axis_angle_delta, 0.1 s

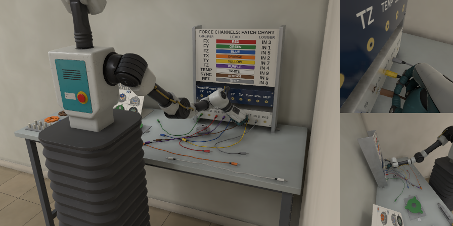R 635 -448 50, 47 7 -88, 0 -100 -8, 0, tips 17 37 106, 20 54 107, 6 45 63, -10 43 56, -22 42 51. Base. Camera -922 -782 736, 84 41 -36, 42 -91 -5

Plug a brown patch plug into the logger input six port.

position: 0.1 0.2 0.4; rotation: 0.07 -0.83 0.56 1.0; gripper: 0.0; thumb: 0.2 0.7 -0.4; index: 0.1 -0.7 -0.3; middle: 0.0 -0.1 0.1; ring: 0.0 0.0 0.0; little: 0.0 0.0 0.0
base: 0.0 0.0 0.1
